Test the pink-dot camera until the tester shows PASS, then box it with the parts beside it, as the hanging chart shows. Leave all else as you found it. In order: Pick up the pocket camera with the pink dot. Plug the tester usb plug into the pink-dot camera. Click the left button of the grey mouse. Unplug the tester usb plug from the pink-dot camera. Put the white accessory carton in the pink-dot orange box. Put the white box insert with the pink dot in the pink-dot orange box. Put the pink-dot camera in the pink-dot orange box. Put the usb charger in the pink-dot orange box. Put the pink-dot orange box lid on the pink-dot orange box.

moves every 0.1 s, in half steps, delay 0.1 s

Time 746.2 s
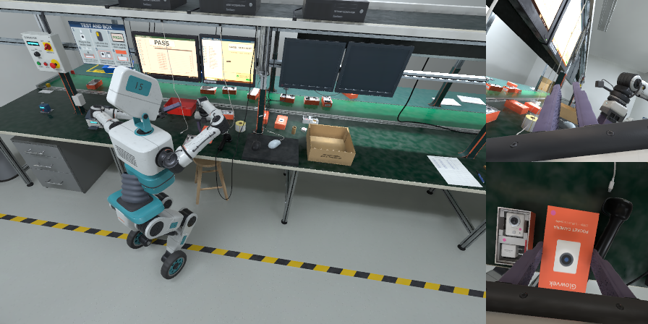C540 R445744614502599517599500488082e475675534 L395707650592464515494449414022e263712618

R469508502
R449512505501500501500
R432516507503498503500
R419520508503498506500
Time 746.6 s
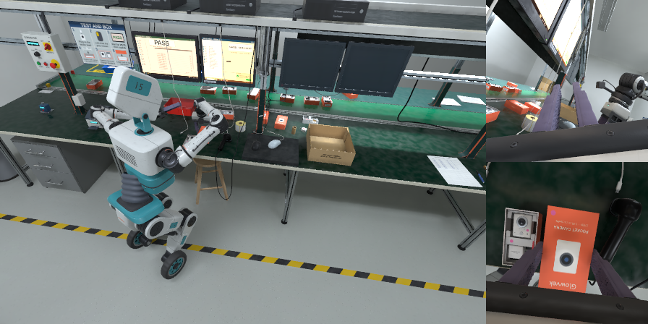C540 R438746614501598518599501488082e474675536 L395707650592464515494449414022e263712618

R414522508504500507500e471498531
R418522507e470496529
R429518507504498504500e473500529
R452518505e483504519
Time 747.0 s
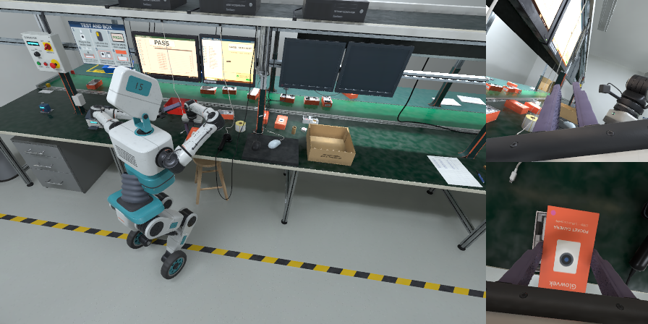C540 R420751616498598520599504488082e467675544 L395707650592464515494449414022e263712618

R474516502e491504511
R490510501
hold
hold
